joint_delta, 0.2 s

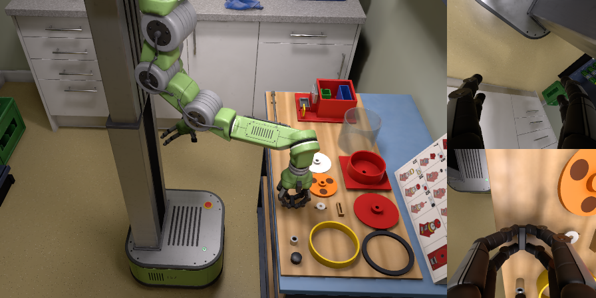R joints 21 -18 61 50 38 -114 15, 451 -337 888, 0 0 -100, 100 3 0, 7, tips 18 -10 146, 18 13 146, -18 12 145, -18 -11 145. L joints -3 -30 20 37 147 64 -152, -3 257 591, -44 24 -87, -80 -55 25, 126, tips 18 74 147, 18 -74 147, -18 -74 147, -18 74 147. Torso joints 829. Base. Camera 256 -1187 1939, -2 71 -70, 100 4 1

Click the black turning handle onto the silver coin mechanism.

R501491522513521461521493t500534476i500452462m500454464r500545465 L501498501501499501499500 B500500500
